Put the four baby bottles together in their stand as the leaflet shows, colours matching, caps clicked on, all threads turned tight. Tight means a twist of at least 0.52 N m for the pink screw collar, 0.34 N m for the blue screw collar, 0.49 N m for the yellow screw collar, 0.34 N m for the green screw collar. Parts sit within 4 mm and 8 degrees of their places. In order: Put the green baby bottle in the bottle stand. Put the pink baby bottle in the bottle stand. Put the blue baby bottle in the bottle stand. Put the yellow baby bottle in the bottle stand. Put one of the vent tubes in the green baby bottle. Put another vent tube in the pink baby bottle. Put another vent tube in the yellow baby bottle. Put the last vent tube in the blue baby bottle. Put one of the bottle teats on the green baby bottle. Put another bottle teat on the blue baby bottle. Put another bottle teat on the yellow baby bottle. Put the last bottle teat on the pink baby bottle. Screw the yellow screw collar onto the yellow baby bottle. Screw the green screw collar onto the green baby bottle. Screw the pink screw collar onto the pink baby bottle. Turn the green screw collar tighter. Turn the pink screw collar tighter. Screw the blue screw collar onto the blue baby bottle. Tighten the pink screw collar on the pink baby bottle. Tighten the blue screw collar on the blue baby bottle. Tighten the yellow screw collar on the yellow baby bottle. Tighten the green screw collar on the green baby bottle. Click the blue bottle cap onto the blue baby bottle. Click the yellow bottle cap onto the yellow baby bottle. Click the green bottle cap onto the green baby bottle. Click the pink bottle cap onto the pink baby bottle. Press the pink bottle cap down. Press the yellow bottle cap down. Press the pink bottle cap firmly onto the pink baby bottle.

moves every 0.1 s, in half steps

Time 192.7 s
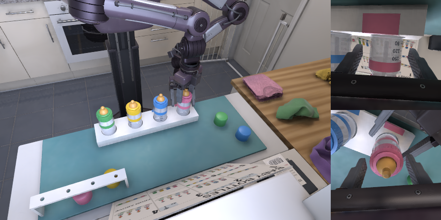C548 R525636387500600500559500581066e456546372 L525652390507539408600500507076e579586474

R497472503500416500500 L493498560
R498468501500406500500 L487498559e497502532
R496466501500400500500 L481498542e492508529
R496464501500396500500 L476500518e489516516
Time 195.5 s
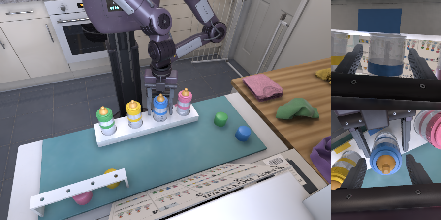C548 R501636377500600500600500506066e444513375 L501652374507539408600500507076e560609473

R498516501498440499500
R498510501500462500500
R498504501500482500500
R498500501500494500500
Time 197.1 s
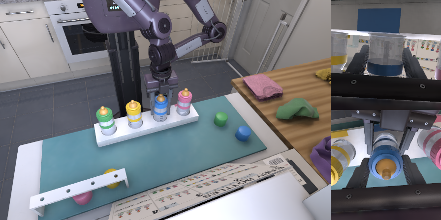C548 R501638377500600500595500531053e447513377 L501652375507539408600500507055e560608473

R498498501500500500490 L498498501500500500490
L498498501500500500490
R499500502500508500500 L498498501500500500490
R498504501500522500500
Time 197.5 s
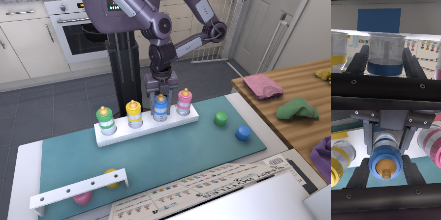C548 R501638377500600500596500526053e447513377 L501652375507539408600500507054e560608473

R498504501500550500500e484532468
R498504501500582500500
R498504501501602498500
R498504501501608498500
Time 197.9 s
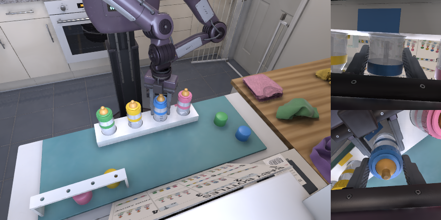C548 R501638377500600500593500464053e443520371 L501652375507539408600500507054e560608473

R498504501500608500500
R499504502500608500500
R499504502501608498500
R498504501501608498500
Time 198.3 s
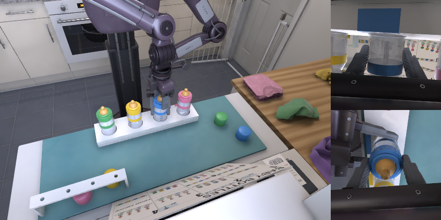C548 R501638377499600500538500408053e440527366 L501652375507539408600500507054e561608473

R498504501501608498500
R499504502501608498500
R499502502501608498500e489532486
R500502500501610498500e494520492
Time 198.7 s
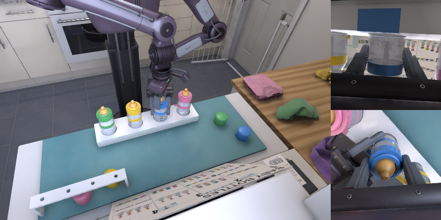C548 R501638377499600500459499409053e438534362 L501652375507539408600500507054e560608473

R500502500501610498500
R500502500499608498500
R500502500499608498500
R498502499499608498500e493524494
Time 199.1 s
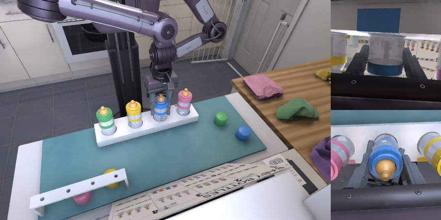C548 R501638377499600500405499468053e436540360 L501652374507539408600499507054e560608473

R498502499499608498500e493506496
R498502499499608498500e498500499
R498502499499610498500e498496499
R498500499499610498500e498500499
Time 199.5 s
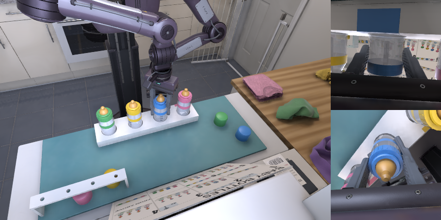C548 R501638378499600500412499548053e436540360 L501652374507539408600499507054e560609473

R498500499499608498500e498500499
R498500499499606498500e500504500
R498500499499606498500e500500500
R498500499499610498500e500504500
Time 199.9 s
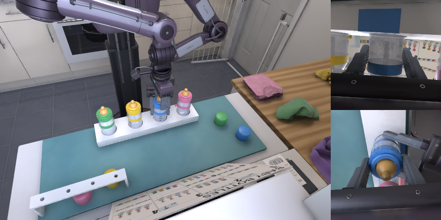C548 R501638377500600500473500596053e436540360 L501652375505539408600500505055e561608473

R499500502498612499500e502502501
R499500502500612500500e499508498
R499500502501608498500
R499500502502598499500
